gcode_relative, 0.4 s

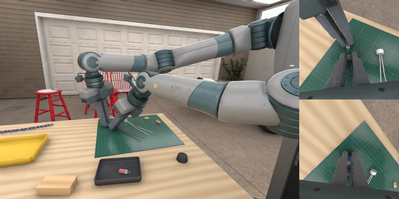R 726 -384 17, -18 -7 -98, -81 -55 19, 9. L 695 -341 18, 37 -54 -75, -83 -56 0, 16. Camera 769 230 282, -36 -90 -26, -93 36 3

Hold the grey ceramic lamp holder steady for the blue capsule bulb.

T1 G91 G1 X-4.3 Y6.2 Z0.1 A0.5 B-0.6 C-0.1 S0.3
T2 G91 G1 X0.0 Y0.0 Z0.0 A0.0 B0.0 C0.0 S0.2
